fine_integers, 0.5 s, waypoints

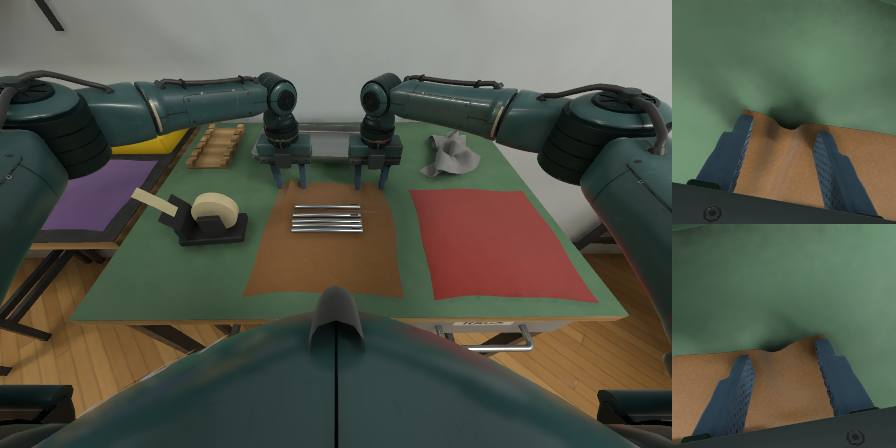R 564 -82 833, 0 0 -100, 1 -100 0, 49. L 568 111 833, 1 0 -100, -1 -100 0, 48. Base. Head 0 50. Camera 105 0 1225, 64 0 -76, 0 -100 0
56373,-8246,83321,-31406,-87,14,4856,56839,11061,83319,-31415,85,-116,4832,0,0,0,9,8719

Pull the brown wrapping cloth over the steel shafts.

56385,-7923,82821,-31444,-30,137,3677,56852,10856,82921,-31389,62,-102,3756,6,29,-4,29,8717
